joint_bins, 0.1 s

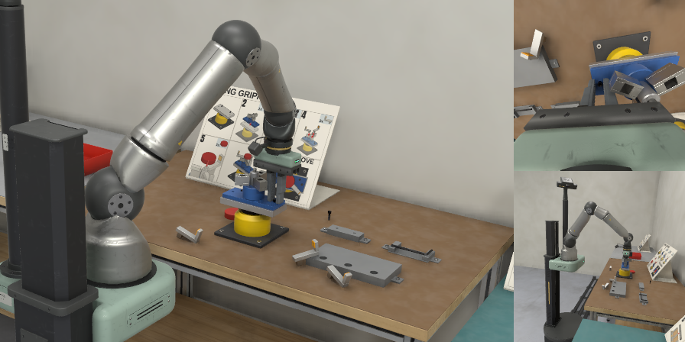R joints 35 37 39 102 -29 51 19, 552 -61 963, 0 0 -100, 4 100 0, 15. Torso joints 552. Base. Camera -1106 -1050 1691, 80 50 -32, 55 -84 4

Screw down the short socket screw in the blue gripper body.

128 128 128 128 128 128 128 34 128 128 128 128
